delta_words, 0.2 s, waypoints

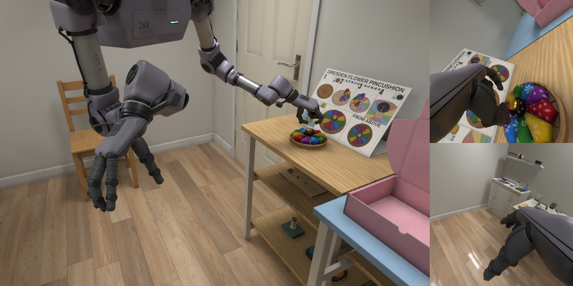R -154 312 424, 21 93 -29, -61 -10 -79, 96, tips 15 -12 123, 26 105 124, 5 106 125, -16 106 122, -40 102 103. L 415 478 1117, 34 94 7, -84 27 46, 15, tips 16 -25 109, 23 -68 110, 5 -43 74, -11 -40 66, -27 -37 59. Base. Camera 566, -1 45 89, 100 1 0

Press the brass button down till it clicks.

R right 0 L left 1 up 7 away 1 tipnear 5 ccw 8 open 1t500501500i499500500m500500500r500500499l500500500 B500500500
